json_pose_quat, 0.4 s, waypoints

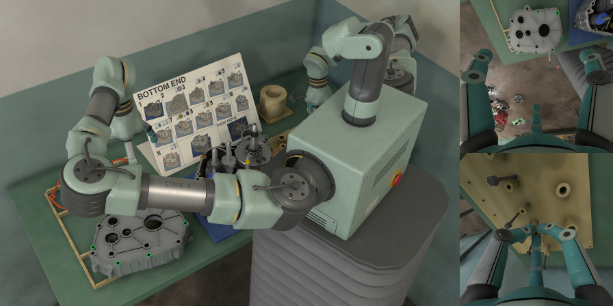R 353 -474 82, -22 8 -97, 31 -94 -15, 5, tips 0 -9 146, 9 5 146, -10 6 147. L 465 258 402, 0 0 -100, 0 -100 0, 142, tips 0 82 147, 71 -41 147, -71 -41 147. Base. Camera -295 785 1295, 46 -54 -70, -76 -65 0
{"right": {"position": [0.353, -0.474, 0.082], "rotation": [0.057, -0.979, -0.164, 0.102], "gripper": 0.005, "thumb": [0.000, -0.009, 0.146], "index": [0.009, 0.005, 0.146], "middle": [-0.010, 0.006, 0.147]}, "left": {"position": [0.465, 0.258, 0.402], "rotation": [0.000, -1.000, 0.000, -0.001], "gripper": 0.142, "thumb": [0.000, 0.082, 0.147], "index": [0.071, -0.041, 0.147], "middle": [-0.071, -0.041, 0.147]}, "base": [0.000, 0.000, 0.000]}

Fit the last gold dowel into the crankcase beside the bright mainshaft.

{"right": {"position": [0.417, -0.339, 0.145], "rotation": [0.063, -0.990, -0.085, 0.096], "gripper": 0.000, "thumb": [0.000, -0.003, 0.143], "index": [-0.001, 0.001, 0.141], "middle": [0.001, 0.000, 0.141]}, "left": {"position": [0.466, 0.259, 0.402]}}
